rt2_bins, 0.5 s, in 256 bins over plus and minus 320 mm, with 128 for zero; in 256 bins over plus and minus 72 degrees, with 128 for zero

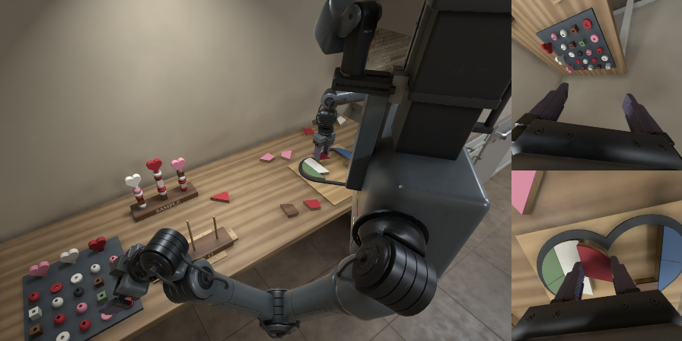R 203 -601 64, 0 -1 -100, -66 -75 1, 46. L 578 332 298, 69 11 -71, -27 95 -12, 94. Base. Camera 178 566 903, 22 -74 -64, -96 -28 -1

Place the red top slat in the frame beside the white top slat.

0 127 128 127 128 128 129 152 128 128 128 128 128 128 0 128 128 128
